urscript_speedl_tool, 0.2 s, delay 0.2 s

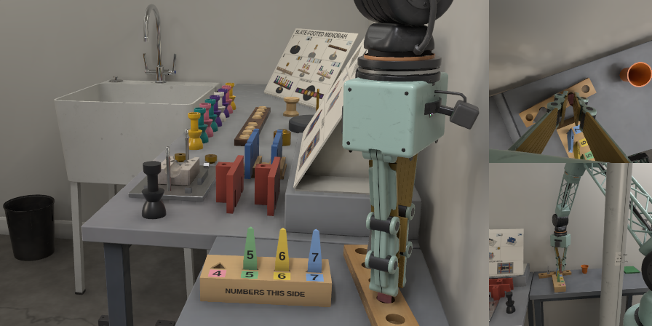R 180 320 623, 3 100 -1, -57 1 -82, 14. Camera 375, 0 28 96, 100 -1 0

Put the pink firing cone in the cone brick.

speedl(in_tool([-0.080, 0.032, -0.213, 0.00, -0.01, -0.04]), a=5)
rq_move(255)
